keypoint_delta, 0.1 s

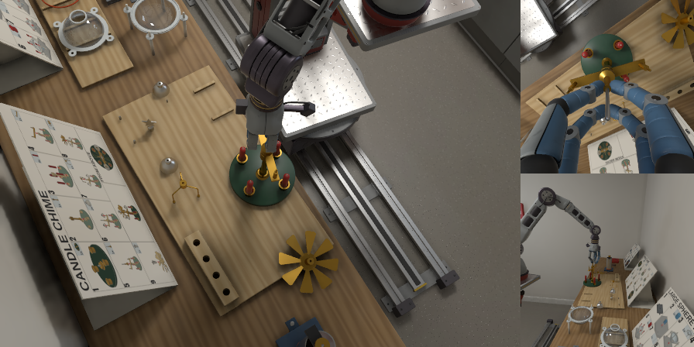R 67 935 480, 0 100 -1, 0 -1 -100, 4, tips 18 -9 146, 18 11 146, -18 5 146, -18 -5 145. Base. Camera 1143, 7 92 39, 100 -7 0

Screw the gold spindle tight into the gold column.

R502500507509500493491500506t500516492i500478489m500479488r500519489 B500500500
